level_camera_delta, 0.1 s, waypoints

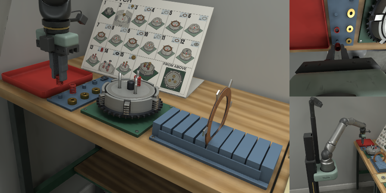R -216 300 736, 0 100 0, 86 0 -52, 19. Camera 372, 3 43 90, 100 -7 0

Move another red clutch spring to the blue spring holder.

R499527500500505500481
